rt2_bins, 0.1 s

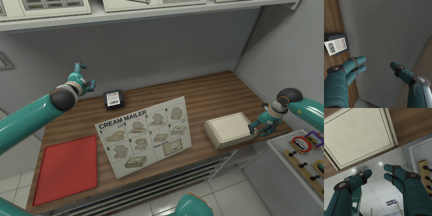R 500 -363 997, -1 0 -100, 1 -100 0, 26, tips 0 -22 146, 12 21 146, -12 21 147. L 609 440 1207, 94 16 -30, 28 13 95, 55, tips 0 37 146, 12 -35 147, -12 -35 147. Base. Camera 97 77 1605, 65 4 -76, 7 -100 1

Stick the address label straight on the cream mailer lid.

0 128 128 128 128 128 128 203 128 128 128 128 128 128 128 128 128 128 128 128 128 128 128 144 128 128 128 128 128 128 128 128 128 128 135 125
